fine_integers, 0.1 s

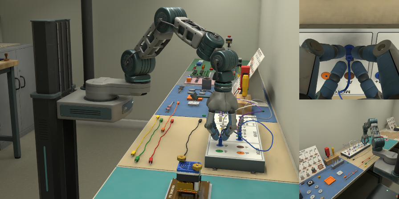R 591 -267 82, 0 0 -100, 70 71 0, 21, tips 0 -21 156, 19 0 156, 0 19 156, -19 0 156. Base. Camera 618 -1551 525, -21 95 -24, 98 22 1
59132,-26735,8181,11943,29027,29,2094,0,-2118,15631,1854,0,15593,0,1877,15588,-1918,0,15605,0,0,0

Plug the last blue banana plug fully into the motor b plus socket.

59135,-26735,8971,11949,29034,25,3650,0,-2618,15831,2654,0,15793,0,2677,15788,-2718,0,15805,-5,0,5
